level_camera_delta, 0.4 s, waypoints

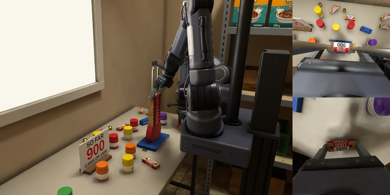R 228 607 1343, 0 100 0, -13 0 99, 89. L 55 354 1176, -40 89 21, 46 0 89, 107. Base. Camera 626, 0 30 95, 100 -1 0

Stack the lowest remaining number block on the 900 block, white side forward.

R500461498500500500495 L522487453499500498500 B500500500
